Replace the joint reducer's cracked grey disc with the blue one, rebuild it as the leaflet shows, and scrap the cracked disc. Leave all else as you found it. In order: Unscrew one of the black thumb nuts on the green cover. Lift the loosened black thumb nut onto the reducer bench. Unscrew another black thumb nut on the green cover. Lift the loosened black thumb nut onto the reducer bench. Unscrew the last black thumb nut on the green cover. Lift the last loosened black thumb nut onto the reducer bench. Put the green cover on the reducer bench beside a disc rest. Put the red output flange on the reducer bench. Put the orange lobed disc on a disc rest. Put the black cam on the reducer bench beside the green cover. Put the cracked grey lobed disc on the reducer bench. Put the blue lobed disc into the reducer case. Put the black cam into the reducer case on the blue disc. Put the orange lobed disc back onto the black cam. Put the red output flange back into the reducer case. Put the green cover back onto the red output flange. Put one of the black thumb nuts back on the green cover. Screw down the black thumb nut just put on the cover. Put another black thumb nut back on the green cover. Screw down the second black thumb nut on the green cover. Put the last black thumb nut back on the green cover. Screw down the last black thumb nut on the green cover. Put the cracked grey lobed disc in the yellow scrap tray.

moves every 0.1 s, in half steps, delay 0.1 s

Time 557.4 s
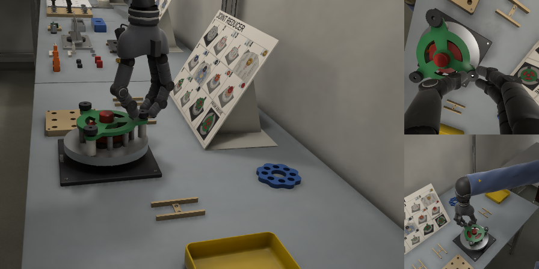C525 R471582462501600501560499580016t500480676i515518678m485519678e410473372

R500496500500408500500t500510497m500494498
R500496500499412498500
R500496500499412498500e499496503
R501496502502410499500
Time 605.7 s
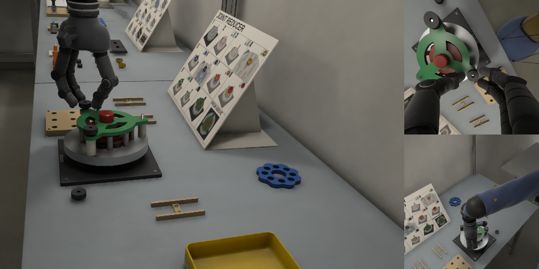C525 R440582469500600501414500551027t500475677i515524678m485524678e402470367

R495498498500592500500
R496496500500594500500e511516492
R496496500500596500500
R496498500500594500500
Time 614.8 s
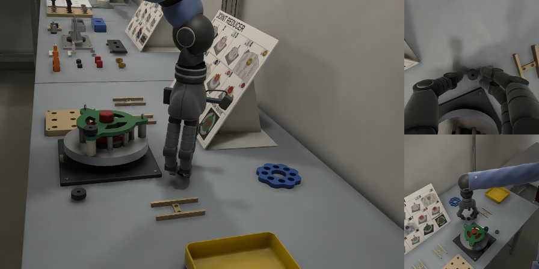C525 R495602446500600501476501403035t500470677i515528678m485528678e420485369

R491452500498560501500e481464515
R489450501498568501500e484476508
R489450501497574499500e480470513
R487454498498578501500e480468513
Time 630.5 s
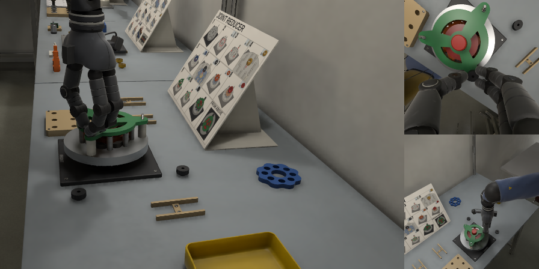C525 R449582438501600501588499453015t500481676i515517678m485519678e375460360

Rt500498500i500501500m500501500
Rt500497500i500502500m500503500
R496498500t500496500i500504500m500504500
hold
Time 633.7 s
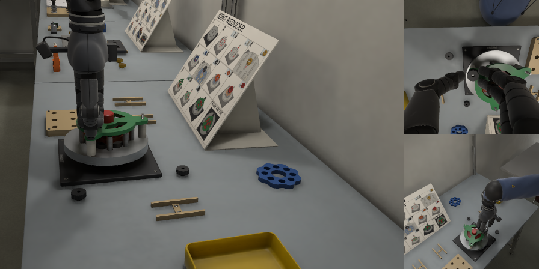C525 R450582437501600501494500600027t500474676i515524678m485524678e385476349

R494496501500592500500
R496498500502594499500
R498498501502594499500e506516490
R496498502501594502500
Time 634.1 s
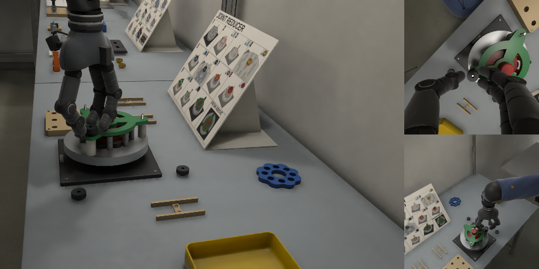C525 R449582437501600501560499580027t500474676i515524678m485524678e385476349

R496496505500594500500t500504500i500496500m500495500
R496496505500594500500
R496496505500592500500t500504500i500496500m500495500
R496498502500560500500t500504500i500496500m500495500e500502500
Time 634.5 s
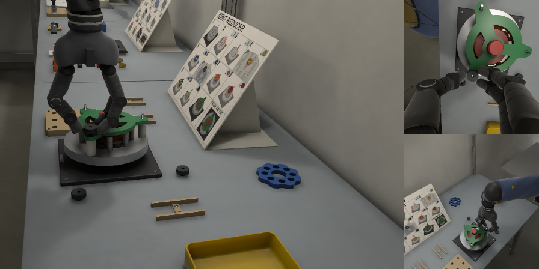C525 R449582438501600501598499520021t500478676i515521678m485521678e387478348

R498498501500520500500t500504500i500496500m500499499e490486507
R497496499500470500500t500501500i500501500m500499499
R497498499500430500500t500503498i500498499m500496498e489492501
R499498498502412499500t500507497i500495498m500493498
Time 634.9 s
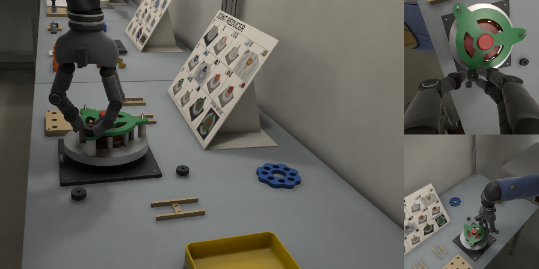C525 R449582438500600500598500519018t500479677i515520678m485520678e384474350

R499496498500406500500t500509497i500493498m500492498
R499496498499406498500
R500498500499406498500
R499498498500404500500t500509497m500493498e493490504
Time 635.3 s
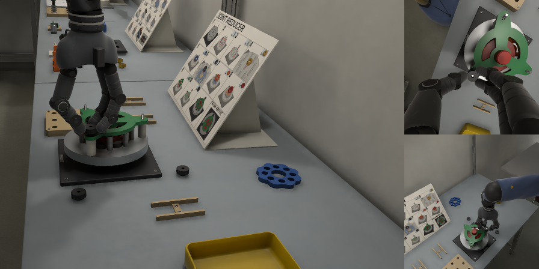C525 R449582437501600500562499579016t500480676i515518677m485518678e383472351

R500498500500404500500
R500498500500406500500
R500498500502406499500
R500498500502404499500e491492505
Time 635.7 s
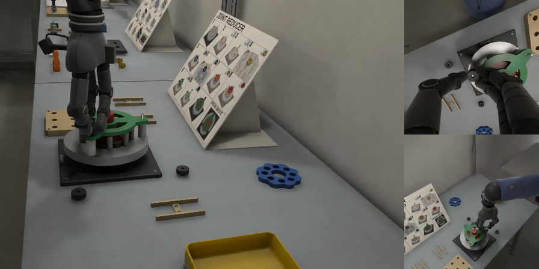C525 R450582437500600501494499600016t500480676i515518678m485518678e381470352

R501498502499406498500
R499498503499406498500
R499498503500406500500
R499498503500404500500
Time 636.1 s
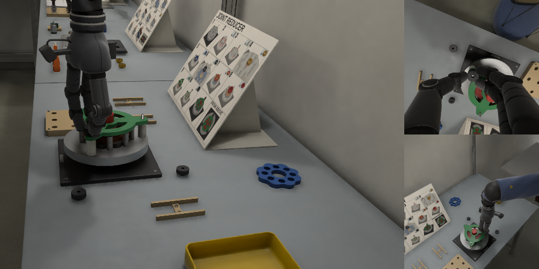C525 R450582437501600501429500570016t500480676i515518678m485518678e380467355

R499498503500404500500e495490507
R497498504502406499500
R497498504502406499500
R496498502500404500500e494488510
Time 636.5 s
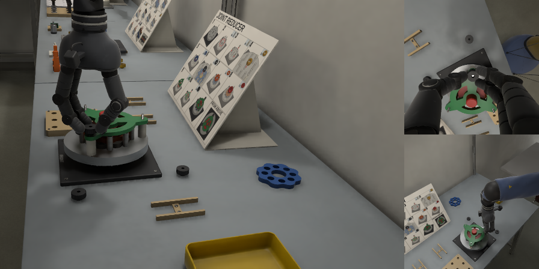C525 R450582438500600501400500505016t500480676i515518678m485518678e378464357

R495498503499404498500
R495498503499406498500
R495498503500406500500e493488508
R495498503500404500500
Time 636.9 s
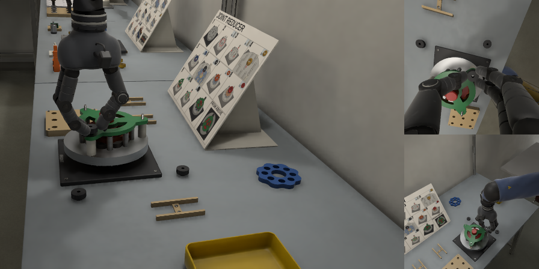C525 R450582438501600500422501437015t500480676i515518678m485518678e376460360

R494498501500406500500
R494498501502406499500
R494498501502408499500e501506493
R493498499500410500500
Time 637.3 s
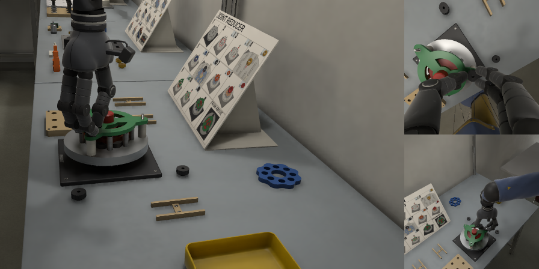C525 R450582438501600501483501401016t500480676i515518678m485518678e375459361

R495498498500412500500
R495498498500412500500e505510493
R495498498500412500500e517530473
R495498498500412500500
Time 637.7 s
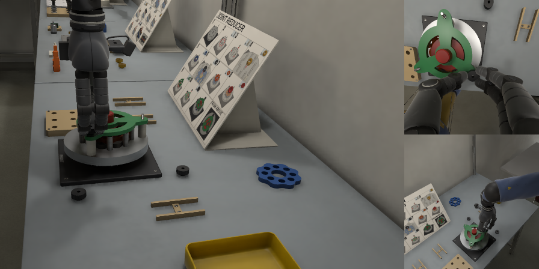C525 R449582438500600501549500413016t500480676i515518678m485518678e375461360

R495498498500410500500
R495498498499420498500t500506498i500496499m500496499e500500500
R496498497499454498500t500501500i500499500m500499500e507514487
Rt500499500i500501500m500501500
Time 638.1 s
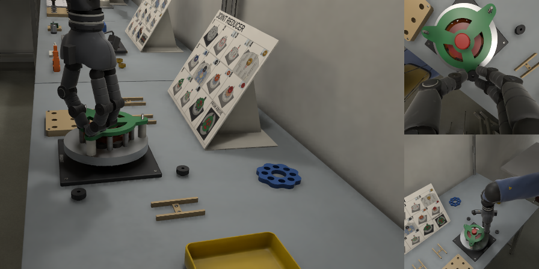C525 R449582438501600501590499457016t500480676i515518678m485519678e375461359

Rt500497500i500502500m500502500e510514488
Rt500497500i500504500m500504500
Rt500497500
Ri500503500
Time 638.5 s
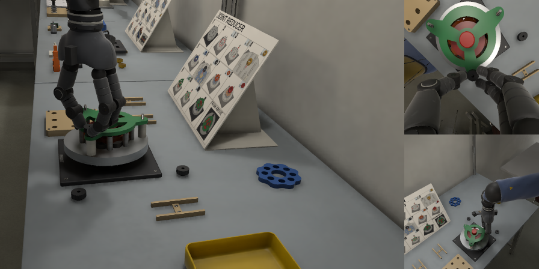C525 R449582438501600501591499459022t500477677i515521678m485521678e376462358

R496498502500512500500
R499498503500548500500m500502500
R501498502500582500500t500499500i500501500
R501496502500594500500
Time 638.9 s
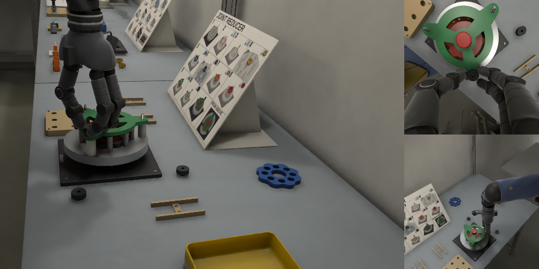C525 R449582438501600501578500437026t500475677i515523678m485523678e378464357

R499496503500594500500
R499496503500594500500
R498498501500594500500
R498498501500594500500
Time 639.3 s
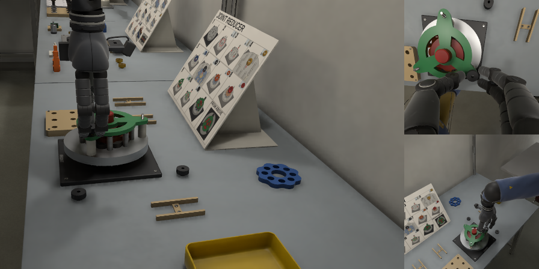C525 R450582438501600501516501401027t500475677i515524678m485524678e380467355

R500496500500594500500
R500496500500596500500
R498498501500594500500e510512493
R500498500498594501500
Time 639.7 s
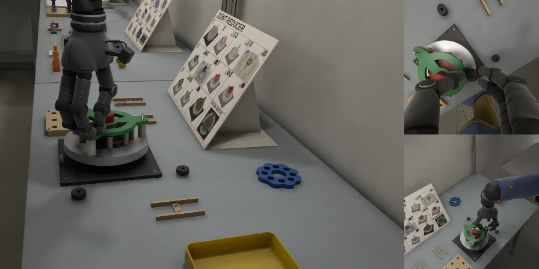C525 R450582438501600501447501415027t500475677i515524678m485524678e382470353

R500498500498594501500
R499498498500594500500
R497496499500594500500
R497496499500594500500
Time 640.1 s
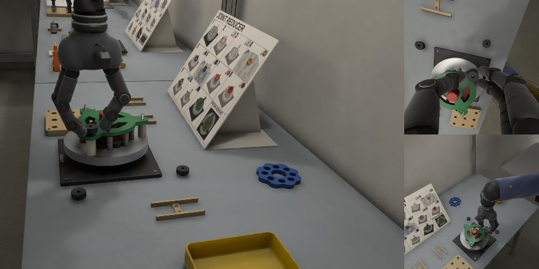C525 R450582438500600501404501472027t500475677i515524678m485524678e384472351

R497498499500594500500
R497498499500596500500
R496498497498594501500
R495496498498594501500
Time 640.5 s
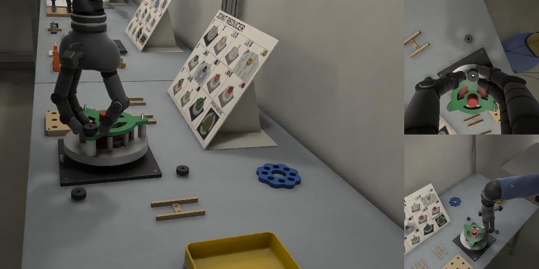C525 R450582437501600501410500543027t500475677i515524678m485524678e385476349

R496496500500594500500e503512492
R496496500500594500500
R496498500500594500500
R496498500500594500500e497500499
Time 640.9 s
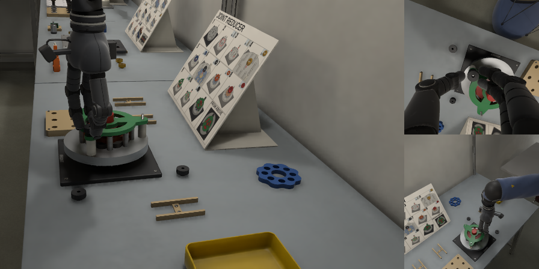C525 R450582437501600501461500592027t500475677i515524678m485524678e386478348

R494498501500592500500e481476512
R492496502500592500500
R494496501500592500500
R498498501500594500500e507512492
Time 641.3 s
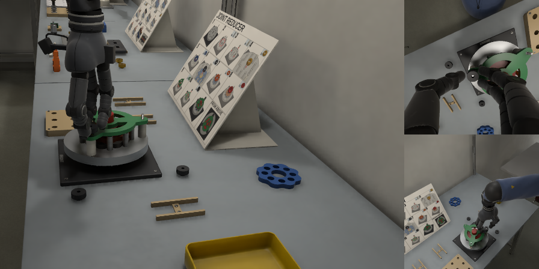C525 R449582437501600500530499595027t500475677i515524678m485524678e384475349

R496498502500594500500
R495496503500594500500
R496496505500594500500t500505500i500495500m500494500
R497496504500594500500
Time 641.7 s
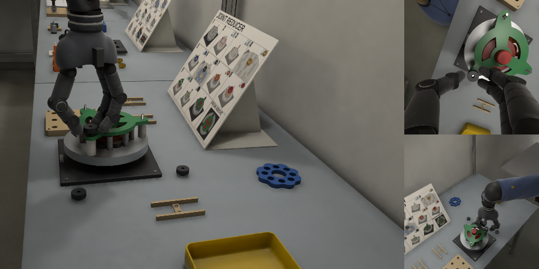C525 R449582437501600500586499551027t500475677i515524678m485524678e386477348

R497496504500590500500t500505500i500495500m500494500e505512493
R496498502500558500500t500505500i500495500m500498500e496500497
R496498502500516500500t500501500i500499500m500498499e490488503
R497496499500466500500t500504498i500498499m500495498
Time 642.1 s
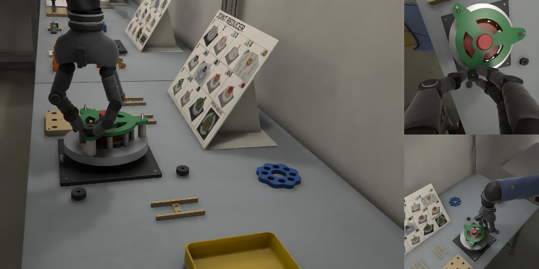C525 R449582438500600500600500501018t500479677i515519678m485520679e385476349

R499498498502426499500t500506497i500496498m500493497e489494501
R499498498502408499500t500507497i500494498m500493498
R497496499499406498500t500508497i500494498m500493498
R499496498499406498500t500509497i500493498m500492498
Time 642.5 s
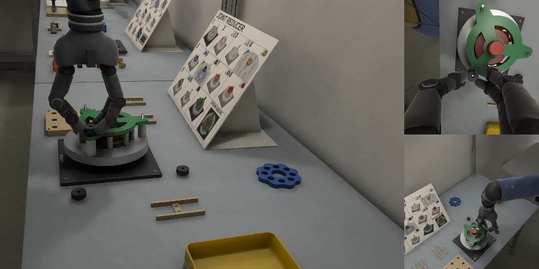C525 R449582437501600501585499553016t500480676i515518678m485519678e383473350

R499496498500404500500
R500496500500406500500
R500496500500406500500e494490505
R500496500500406500500
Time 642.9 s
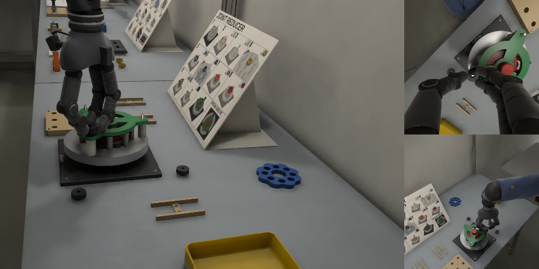C525 R449582437501600501528499596016t500480676i515518678m485518678e382471352

R500498500500406500500
R500498500502406499500
R500496500501404497500e490488507
R499496503499404498500
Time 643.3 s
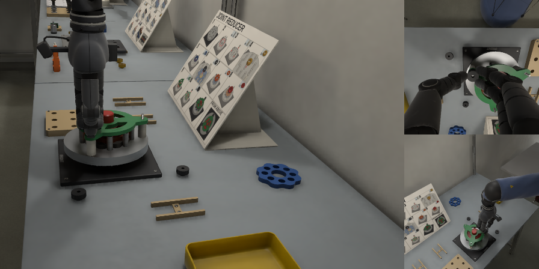C525 R450582437500600501457499590016t500480676i515518678m485518678e380468353

R499498503499404498500
R499498503500404500500
R498496501500406500500
R499498503500406500500e493490508
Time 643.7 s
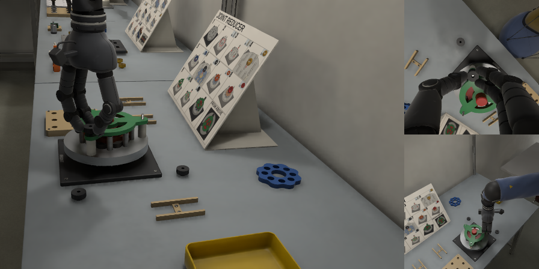C525 R450582437500600501408500539016t500480676i515518678m485518678e379465356

R497498504502406499500
R496496502502406499500
R496498502499404498500
R496498502499406498500e493484513
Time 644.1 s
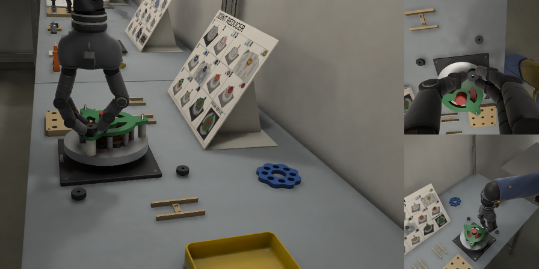C525 R450582438500600501405501468016t500480676i515518678m485518678e377463359

R495498503500404500500
R494498501500404500500
R496498500502406499500
R496498500502406499500
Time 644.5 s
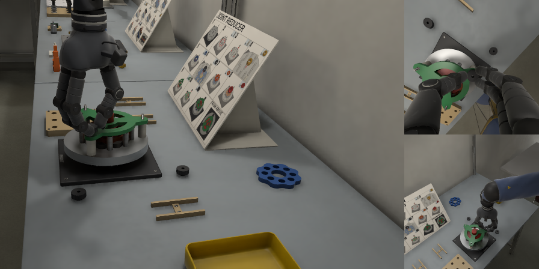C525 R450582438500600500451501413016t500480676i515518678m485518678e375459361

R496498500500408500500
R496498500500410500500e504504498
R496498500500412500500
R495498498499414498500e506512486
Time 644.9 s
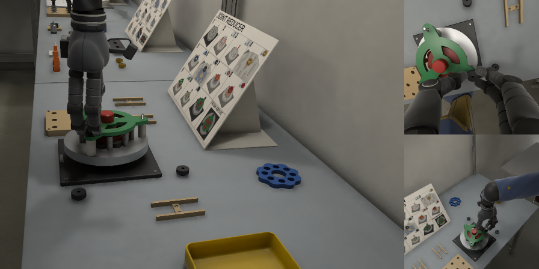C525 R450582438500600501519501402016t500480676i515518678m485518678e375459362

R495498498499414498500e515528472
R495498498500410500500
R495498498500408500500
R495498498500422500500t500506498i500497499m500496499
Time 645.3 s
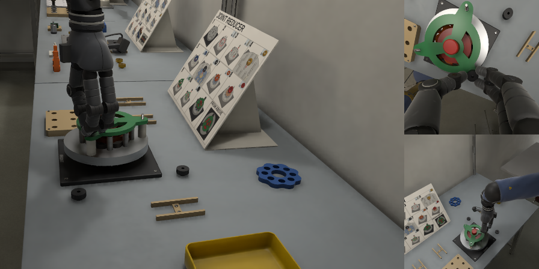C525 R449582438501600501577500436016t500480676i515518678m485517678e375461360

R496498497500460500500t500501500i500499500m500499500e508512489
Rt500498500i500501500m500501500e513520482
Rt500497500i500502500m500502500
Rt500496500i500503500m500504500
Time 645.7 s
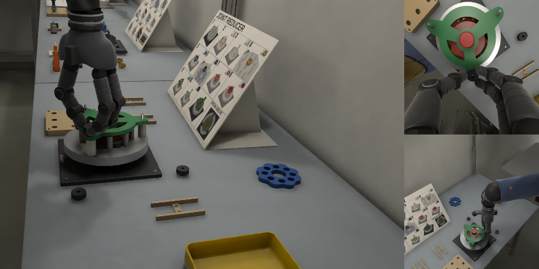C525 R449582438501600501591500459018t500478677i515519678m485518678e376463358

Ri500504500m500505500
hold
Ri500503500m500502500
R498496501500516500500m500502500
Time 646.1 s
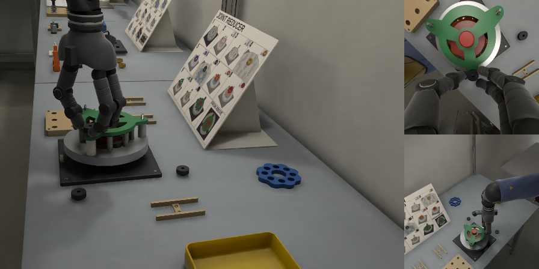C525 R449582438501600501591500458026t500475677i515523678m485523678e376462358

R497496504500552500500i500501500
R498496505500582500500
R499496503500592500500
R499496503500594500500
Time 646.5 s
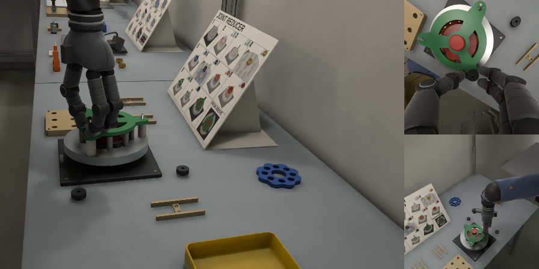C525 R449582438501600501564500423027t500474677i515524678m485524678e378465356

R499496503500596500500
R501498502498596501500
R500498500500594500500
R498498501500594500500
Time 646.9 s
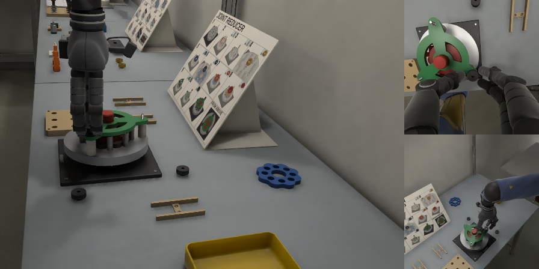C525 R450582438500600501496501400027t500474677i515524678m485524678e380468354

R497496499500594500500
R500496500500594500500
R500498500498594501500
R499498498498594501500
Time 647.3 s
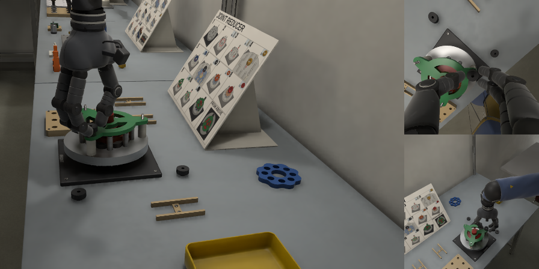C525 R450582438501600501431501427027t500474677i515524678m485524678e383471352

R500498500500596500500
R497496499500594500500e506514490
R497496499500594500500
R497496499500594500500
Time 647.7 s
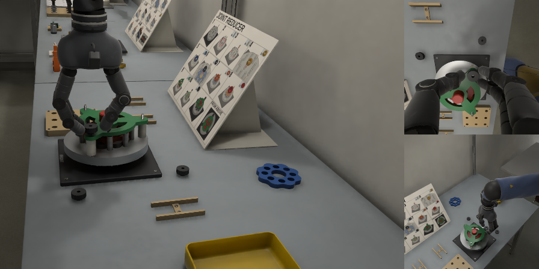C525 R450582438500600501400500492027t500474677i515524678m485524678e384473350

R497498499500594500500
R496498497498594501500
R496498497498594501500
R496498500500594500500
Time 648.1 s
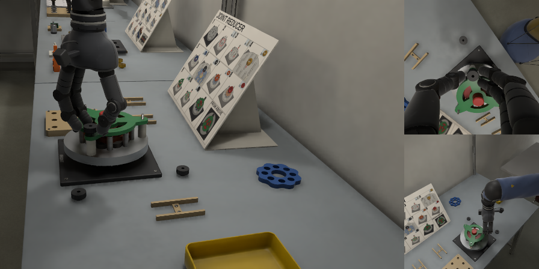C525 R450582437501600501420500560027t500474677i515524678m485524678e385476349

R496498500500592500500
R496496500500592500500e503510494
R494496501500592500500e485480510
R494496501500592500500e481472515
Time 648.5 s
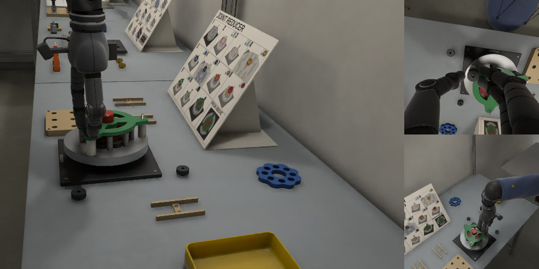C525 R450582437501600501478499598027t500474677i515524678m485524678e385476349

R494496501500592500500
R496498500500590500500
R497498499500592500500
R496498502500594500500
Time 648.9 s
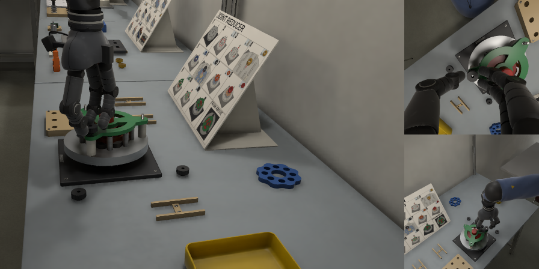C525 R449582437501600500547499588027t500474677i515524678m485524678e385475349

R496498505500594500500e507514492
R496496505500594500500t500506500i500495500m500494500
R495496503500594500500
R496496502500592500500t500506500i500495500m500494500
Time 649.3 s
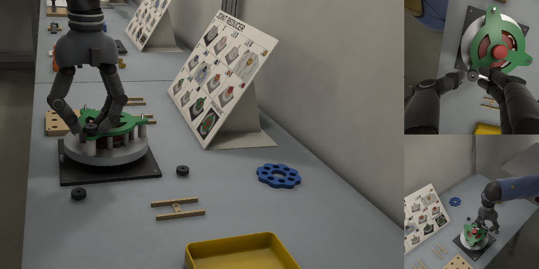C525 R449582438501600500594499535023t500477677i515522678m485522679e386478348

R496498502500558500500t500506500i500495500m500498500e499500498
R496498502500516500500t500503499i500499500m500497499e486480507
R498498501502472499500t500506497i500496498m500495498e476468515
R500498500502440499500t500509496i500493497m500492497
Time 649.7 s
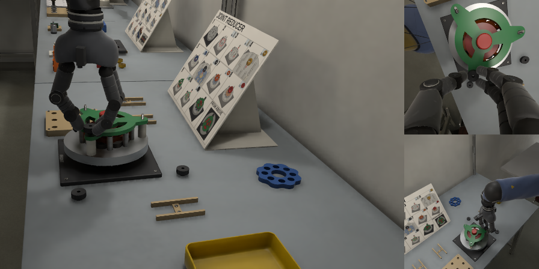C525 R449582438500600500600500505017t500480677i515520679m485520679e384473350

R499498498500424500500t500510496m500492497
R499496498500414500500t500510496i500493497m500492497
R498496501502408499500i500493498e490494503
R498496501501408497500m500493498e493500499
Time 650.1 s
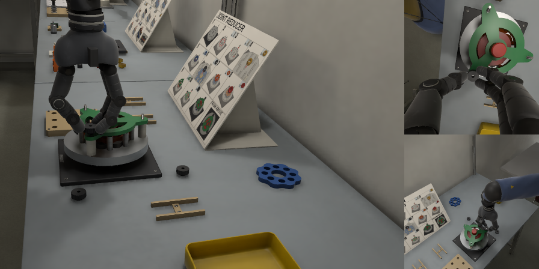C525 R449582437500600500580500560016t500480677i515519678m485518678e381471352

R500496500499410498500e504512491
R500496500500410500500
R500496500500408500500
R498496501500406500500
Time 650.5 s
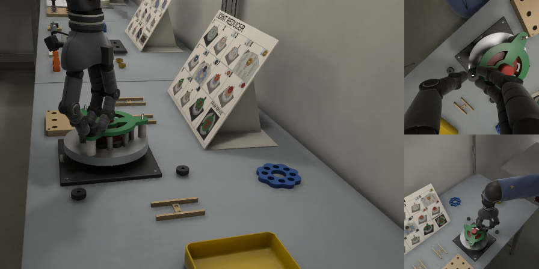C525 R450582437500600501522499598016t500481676i515519678m485518678e381471352

R499496503500406500500
R499496503500406500500e494490505
R499496503501406497500
R499496503501406497500
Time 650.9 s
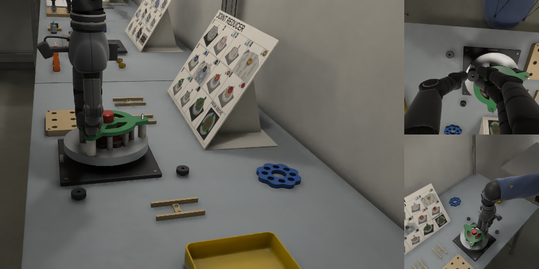C525 R450582437500600501452500588016t500481676i515519678m485518678e380468354

R498496501500406500500e496488509
R499496503500406500500
R497496504500404500500
R496496502500404500500
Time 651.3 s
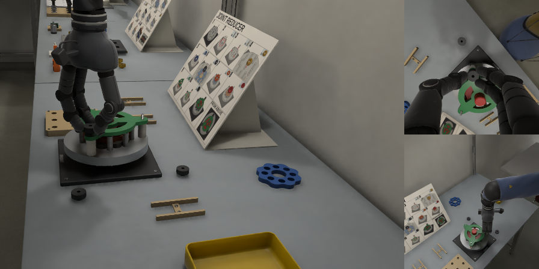C525 R450582438500600501406500534015t500481676i515519678m485518678e379465356

R496496502500406500500e493488508
R496496502502406499500
R496496502501406497500
R496498502501406497500e492488511
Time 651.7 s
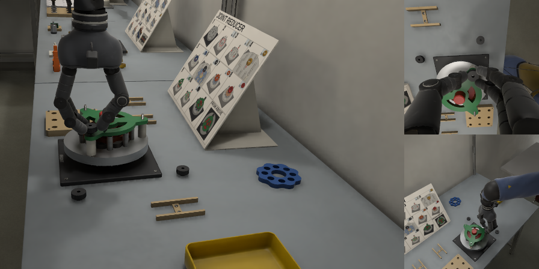C525 R450582438500600501407501462015t500481676i515519678m485518678e377462359

R495498503500406500500
R495496503500406500500
R496496502500404500500
R496498500500406500500
